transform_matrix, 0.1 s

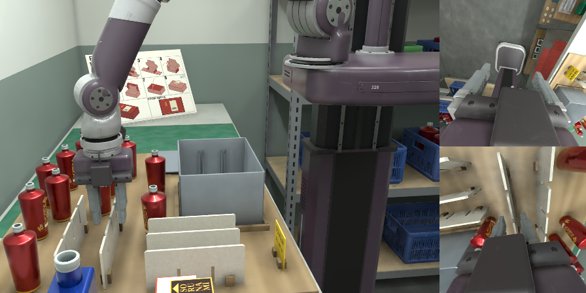R 224 -617 912, 0 1 -100, 0 -100 -1, 34. L 351 12 1072, 0 0 -100, 0 -100 0, 94. Base. Camera 912 -492 1277, -94 11 -33, 11 99 0
right matrix: 1.000 0.002 -0.003 0.224 0.002 -1.000 0.007 -0.617 -0.003 -0.007 -1.000 0.912; gripper: 0.034
left matrix: 1.000 0.000 0.001 0.351 0.000 -1.000 0.002 0.012 0.001 -0.002 -1.000 1.072; gripper: 0.094
base: 0.000 0.000 0.000

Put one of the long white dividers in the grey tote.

right matrix: 1.000 0.001 0.000 0.224 0.001 -1.000 0.003 -0.617 0.000 -0.003 -1.000 0.899
left matrix: 1.000 0.000 0.001 0.351 0.000 -1.000 0.001 0.012 0.001 -0.001 -1.000 1.072
